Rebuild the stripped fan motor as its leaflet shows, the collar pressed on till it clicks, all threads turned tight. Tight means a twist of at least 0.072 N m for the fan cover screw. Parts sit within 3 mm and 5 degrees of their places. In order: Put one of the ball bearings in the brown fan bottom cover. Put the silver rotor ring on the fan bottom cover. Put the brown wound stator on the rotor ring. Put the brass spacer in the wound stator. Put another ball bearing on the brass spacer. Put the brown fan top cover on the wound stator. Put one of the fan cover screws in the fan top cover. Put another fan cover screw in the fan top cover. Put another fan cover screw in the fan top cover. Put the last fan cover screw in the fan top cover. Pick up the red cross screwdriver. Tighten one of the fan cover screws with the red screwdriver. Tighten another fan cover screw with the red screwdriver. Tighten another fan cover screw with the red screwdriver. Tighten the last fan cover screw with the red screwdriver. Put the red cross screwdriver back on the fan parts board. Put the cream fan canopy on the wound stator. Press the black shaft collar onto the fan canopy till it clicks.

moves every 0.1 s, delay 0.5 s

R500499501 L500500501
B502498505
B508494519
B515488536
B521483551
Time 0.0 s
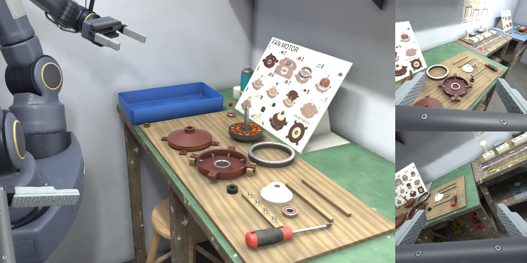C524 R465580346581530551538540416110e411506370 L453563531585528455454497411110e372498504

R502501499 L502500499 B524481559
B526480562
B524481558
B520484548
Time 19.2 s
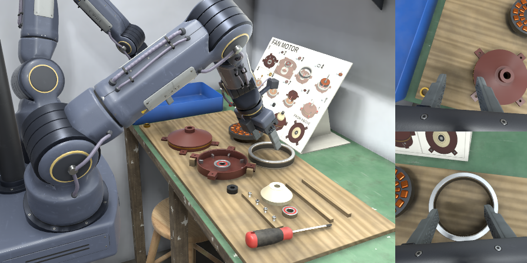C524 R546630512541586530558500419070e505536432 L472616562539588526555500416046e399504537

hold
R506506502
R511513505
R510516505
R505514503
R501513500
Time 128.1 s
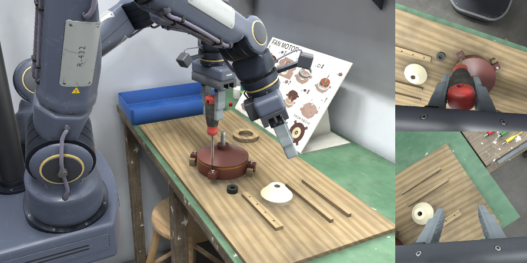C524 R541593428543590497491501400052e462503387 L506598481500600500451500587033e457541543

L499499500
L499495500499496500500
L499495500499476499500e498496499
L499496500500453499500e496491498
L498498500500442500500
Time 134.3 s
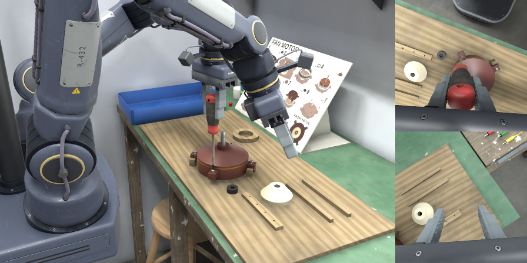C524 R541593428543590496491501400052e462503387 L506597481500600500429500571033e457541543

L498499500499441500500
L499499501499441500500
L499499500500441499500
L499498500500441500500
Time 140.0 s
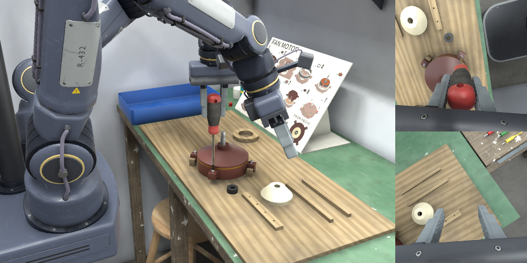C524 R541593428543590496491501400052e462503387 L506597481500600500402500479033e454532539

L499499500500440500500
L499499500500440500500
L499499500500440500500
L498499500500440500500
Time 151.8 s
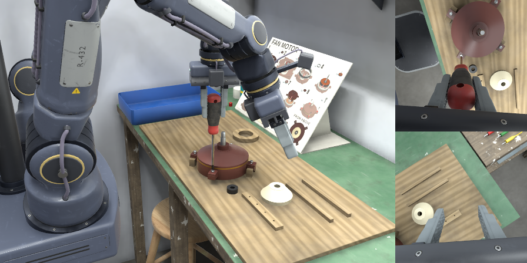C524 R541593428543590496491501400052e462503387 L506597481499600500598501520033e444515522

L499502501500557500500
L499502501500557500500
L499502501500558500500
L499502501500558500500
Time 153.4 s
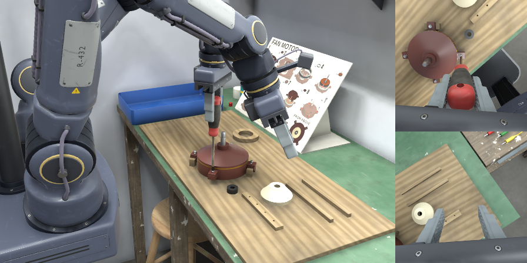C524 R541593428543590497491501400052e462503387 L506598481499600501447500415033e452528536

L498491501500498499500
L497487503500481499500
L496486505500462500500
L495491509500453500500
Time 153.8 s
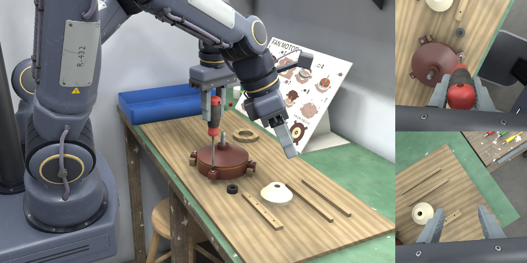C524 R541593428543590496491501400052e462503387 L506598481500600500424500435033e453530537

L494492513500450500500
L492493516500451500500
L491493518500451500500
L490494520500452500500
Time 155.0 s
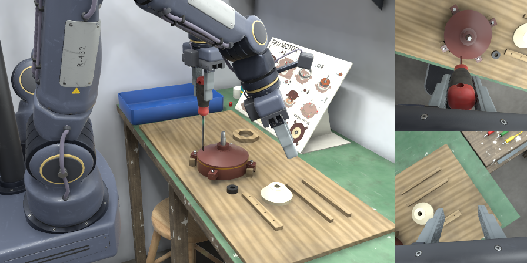C524 R541593428543590496491501400052e462503387 L500590496500600500566500425033e435515537

L496504507500455500500
L497503503500471500500
L499500500500489500500
L499499500
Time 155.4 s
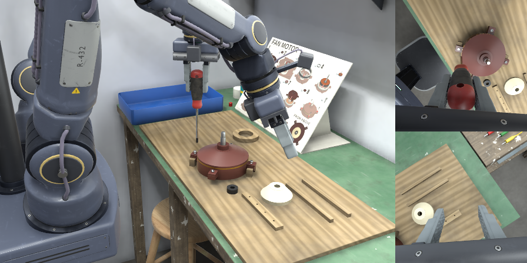C524 R541593428543590496491501400052e462503387 L496589504500600500600500490033e427510535

hold
L499501500
L499508500
L499515501
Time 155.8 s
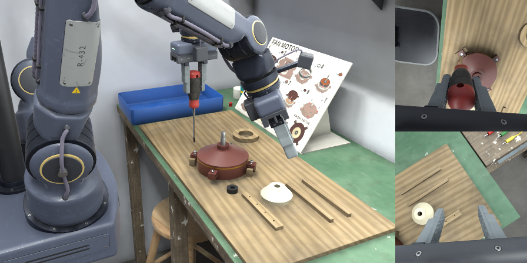C524 R541593428543590496491500400052e462503387 L494590507500600500588500548033e424508534

L499515501
L499511500
L499509500500500499500
L499507500500504499500
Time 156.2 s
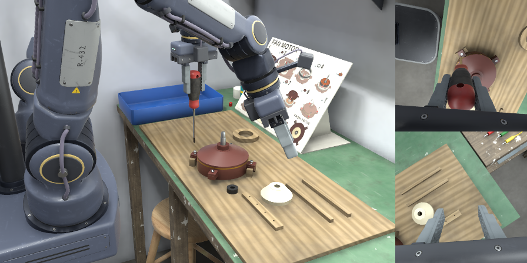C524 R541593428543590496491500400052e462503387 L495590507499600500587501550033e425508534

L499504500500525500500
L499504501500547500500
L499504501500557500500
L499503500500559500500
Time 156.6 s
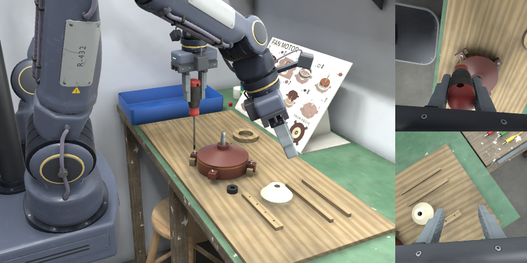C524 R541593428543590496491500400052e462503387 L495596508499600500587501549033e427509534

L499503500501560500500
L499503501500560500500
L499503501500560500500
L499503501500559499500
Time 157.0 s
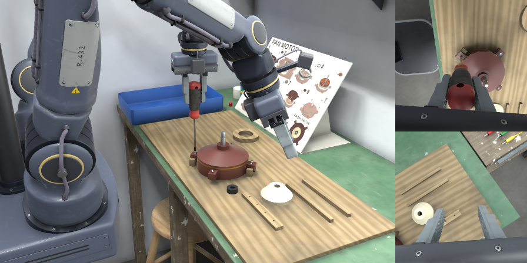C524 R541593428543590497491501400052e462503387 L495597508500600500599500515033e427511537

L499503501500561499500e505514516
L500503501500560499500
L500503501500561499500
L500503500500561499500
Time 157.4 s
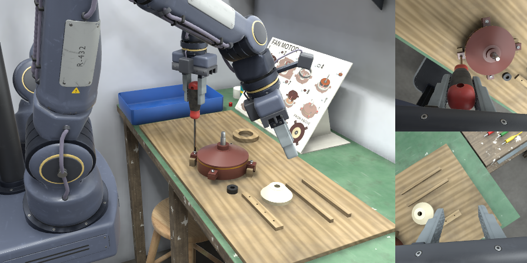C524 R541593428543590497491501400052e462503387 L495597507499600500574501433033e429514542

L500503500500561499500
L500503500500560499500
L500503500500560499500
L499503500500560499500e507520515
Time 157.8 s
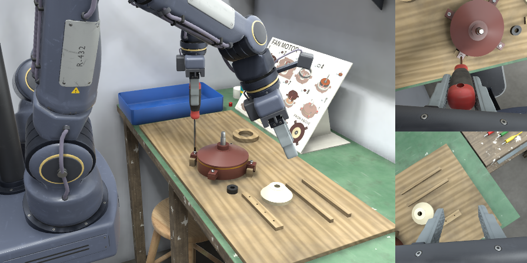C524 R541593428543590497491501400052e462503387 L495597508500600500495500400033e430519548

L499503500499559500500
L500503501499560500500
L499503500499559500500
L499503500500559500500
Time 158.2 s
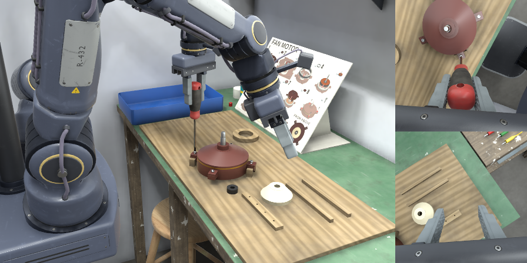C524 R541593428543590497491501400052e462503387 L495598508500600501419500442033e433525553

L499503500500561500500
L499503500500557500500
L499503500500536500500
hold
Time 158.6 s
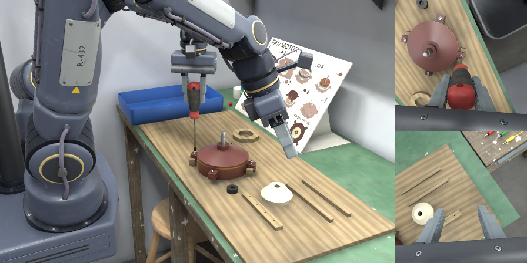C524 R541593428543590496491501400052e462502387 L495598508500600500404500528033e435533558

hold
hold
L499499500
L499496500499496500500e500502501
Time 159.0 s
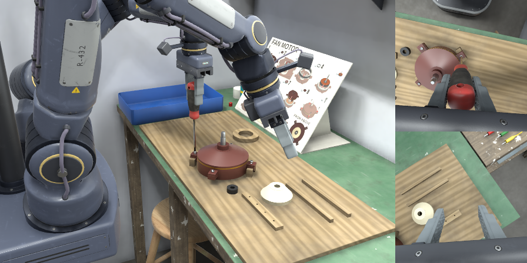C524 R541593428543590496491501400052e462502387 L495598508500600500459500591033e438540561

L499495500499476500500e497495498
L499496500500453500500e494486494
L499498499500442500500e493481492
L499499499500441499500
L499499500500440500500
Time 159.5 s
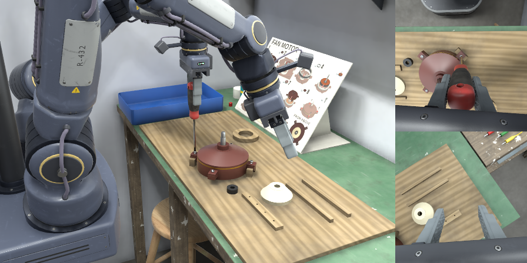C524 R541593428543590496491500400052e462502387 L495598508500600500469500595033e438540562

L499499500500440500500
L499499500500439500500
L499499500500440499500e493486490
L499499500500441499500
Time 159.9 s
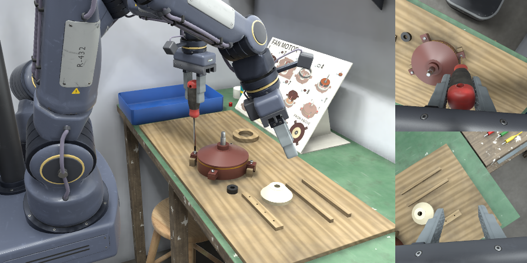C524 R541593428543590496491501400052e462503387 L495596508500600500423500563033e436536560

L498499500500440499500
L499498500499441499500
L499499500499441500500
L499499500500441500500
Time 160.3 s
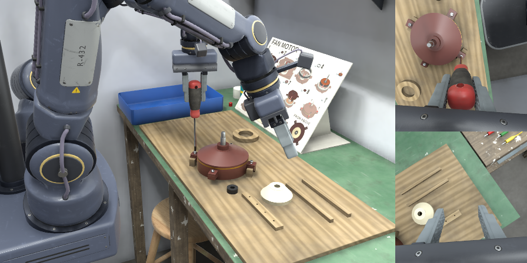C524 R541593428543590496491500400052e462502387 L495597508500600500402500478033e433527555

L499499499500440500500
L499499499500440500500
L499499500500441500500
L499499500500442500500
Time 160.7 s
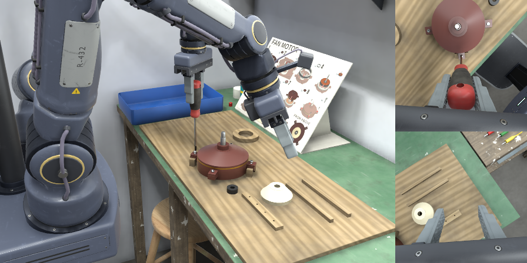C524 R541593428543590496491500400052e462503387 L495596508501600500456501410033e430521550

L499499500500441500500
L499499500500440500500
L499499500500440500500e498494491
L498499500500439500500
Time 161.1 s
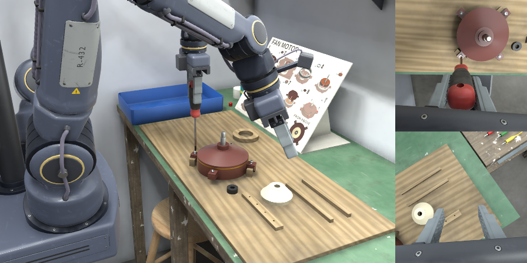C524 R541593428543590496491500400052e462503387 L495596508500600500543500410033e429516544

L499500500500445500500
L499503500500466500500
L499506500500492500500
L499504500500523500500
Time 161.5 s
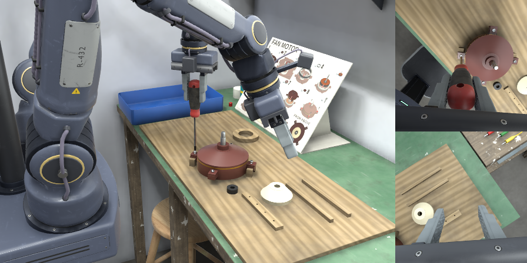C524 R541593428543590496491500400052e462503387 L495596508500600500597500475033e427512538

L499503500500547500500
L499503501500557500500
L498503501500560500500
L499503501500561500500
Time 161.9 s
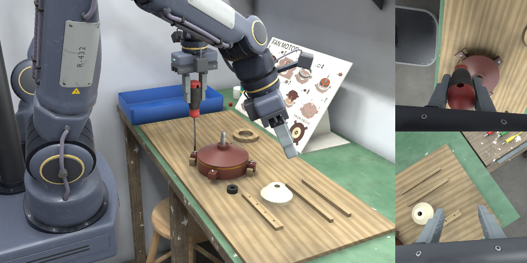C524 R541593428543590496491500400052e462503387 L495597508500600500588500548033e427510535

L499503501500560500500
L499503501500560499500
L499503501500561499500
L499503500501561499500e505513516
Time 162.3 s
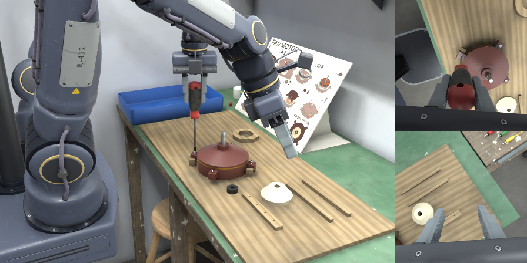C524 R541593428543590497491501400052e462503387 L495598507500600500600500494033e428512538

L499503500500560499500
L500503501500561499500
L500503501500561500500
L500503500500560499500
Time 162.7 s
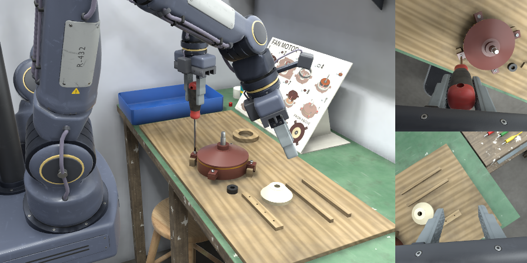C524 R541593428543590497491501400052e462503387 L495598508499600500558500419033e429515543

L499503500500560499500
L499503500499562499500
L500503501499561500500
L500503500500562500500e508522515
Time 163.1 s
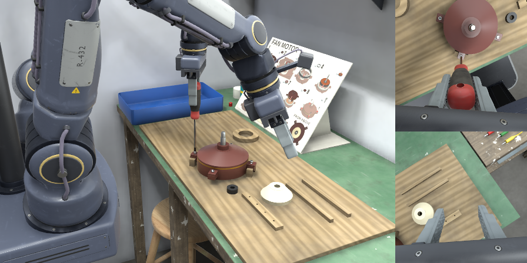C524 R541593428543590497491501400052e462503387 L495598508500600500473500404033e431521549

L499503500500560499500
L499503500499561500500
L499503500499560500500
L499503500499560500500
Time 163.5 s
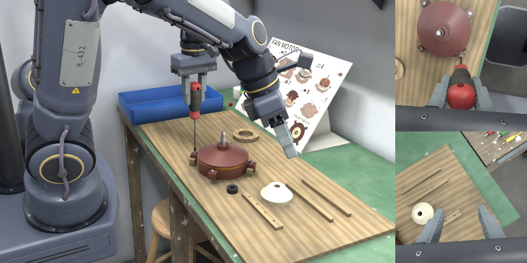C524 R541593428543590497491501400052e462503387 L495598508500600501408500460033e433526554

L499503500500556500500
L499502500500536500500
hold
hold
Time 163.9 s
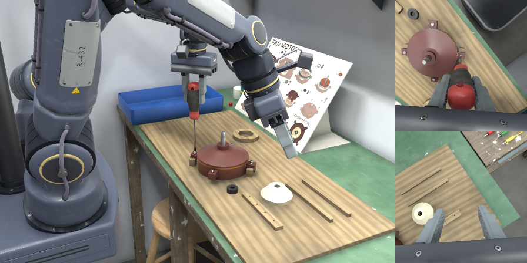C524 R541593428543590496491501400052e462503387 L495598508500600500413500548033e436534559

L499502500500501500500
hold
hold
L499499500
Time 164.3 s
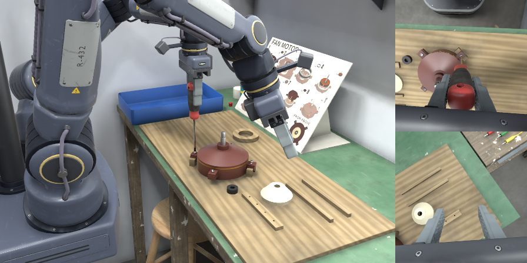C524 R541593428543590496491501400052e462503387 L495598508500600500467500594033e438540562

L499496500499496500500
L499495500499476500500e496494499
L498496500500453500500e495488495
L498498500500442500500
L499499499500441499500
L499499500500440499500
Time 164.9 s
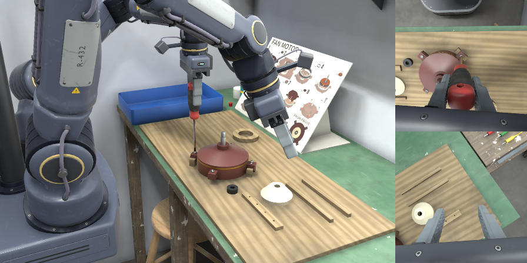C524 R541593428543590496491500400052e462503387 L495598508500600500469500595033e438540562

L499499500500441500500
L499499500499440500500
L499499500500440499500
L499499500500440500500e495486490
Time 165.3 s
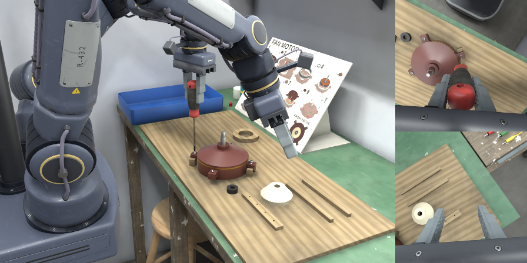C524 R541593428543590496491500400052e462503387 L495597508500600500423500563033e436536560

L499499499500441500500
L499499500500440500500
L499499500500441499500
L499499500500441499500
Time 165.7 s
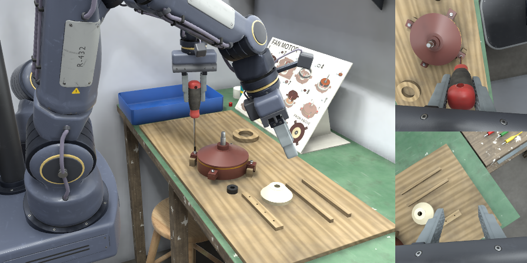C524 R541593428543590496491500400052e462503387 L495597508500600500402500479033e433528555

L499499500500440500500
L499499500500441500500
L499499500500440500500
L499499500500440499500
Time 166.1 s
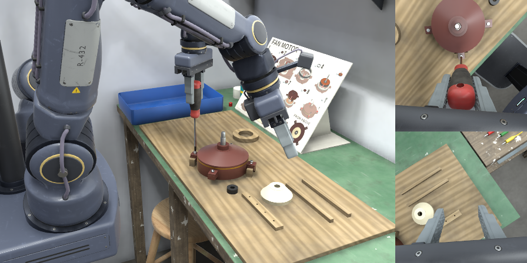C524 R541593428543590496491500400052e462502387 L495597508500600500456500410033e431521550

L499499500500441499500
L499499499500442500500
L499499500500442500500e499495491
L499499500500440500500
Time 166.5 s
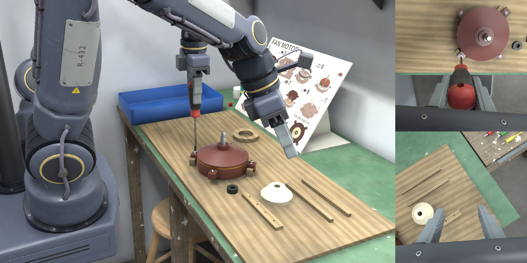C524 R541593428543590496491500400052e462502387 L495597508500600500542500409033e429516544

L498500500499445500500
L499502500500465500500
L499505500500492500500
L499505500500523500500
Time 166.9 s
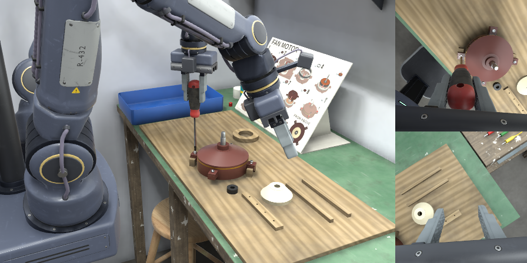C524 R541593428543590496491500400052e462503387 L495597508500600500597500475033e427512538

L499503501500547500500
L499502501500558500500
L499502500500559500500
L499502500500561500500
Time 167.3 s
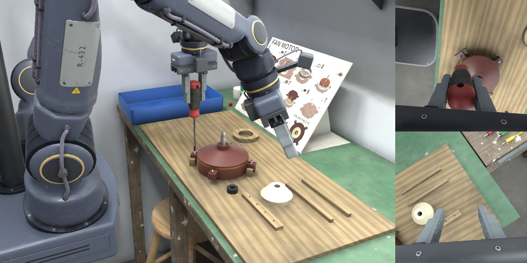C524 R541593428543590496491500400052e462503387 L495597508500600500588500548033e427510535

L499502501500562500500
L499502501500561499500
L499502501500559499500
L499503500500561499500
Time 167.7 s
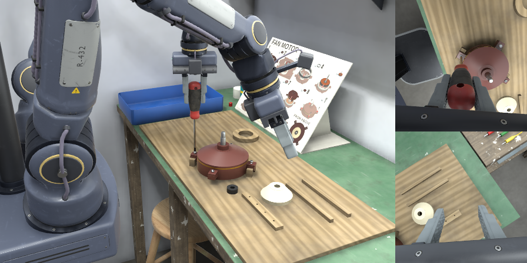C524 R541593428543590497491501400052e462503387 L495598508500600500600500494033e428512538

L499503500500562499500e505515516
L499503500500561499500
L500502501500560500500
L500503501500559500500
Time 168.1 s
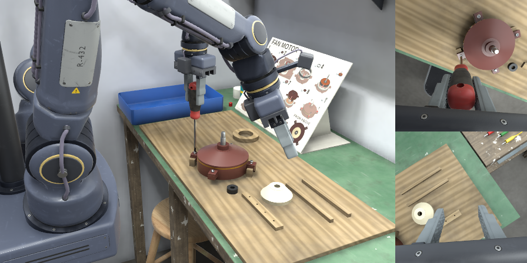C524 R541593428543590497491501400052e462503387 L495598508499600500558500418033e429515543

L499503500500560499500
L499503500499560499500
L500502501499560500500e507520515
L500502500499560500500
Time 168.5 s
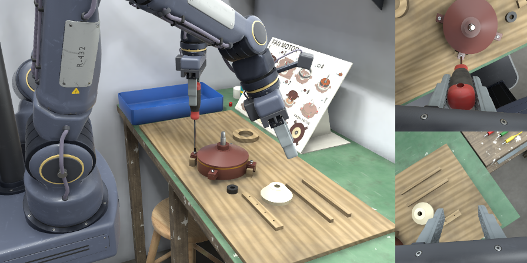C524 R541593428543590496491501400052e462503387 L495598507500600501471500404033e431521549

L499503500500560500500
L499502500500560499500
L499502500499559500500
L499502500499559500500e508523511
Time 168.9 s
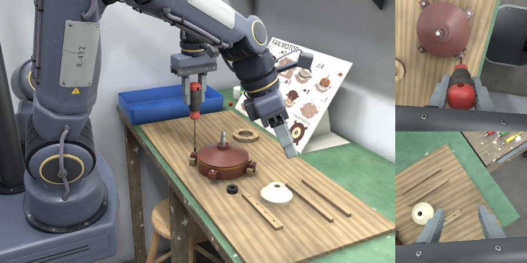C524 R541593428543590497491501400052e462503387 L495598508500600501408500462033e433526554

L499502500500556500500
L499502500500536500500
hold
hold
